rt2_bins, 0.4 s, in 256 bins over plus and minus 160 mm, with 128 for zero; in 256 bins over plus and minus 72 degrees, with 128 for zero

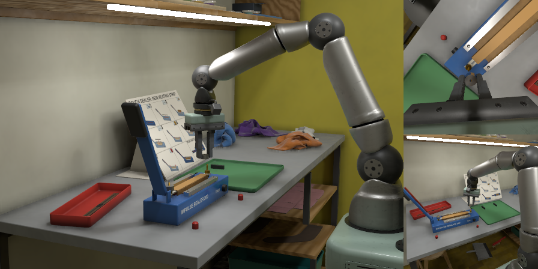R 535 27 127, 0 0 -100, 63 78 0, 23. Camera -116 1472 452, 41 -90 -17, -91 -42 1

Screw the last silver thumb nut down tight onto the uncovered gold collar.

0 120 130 127 128 128 142 255
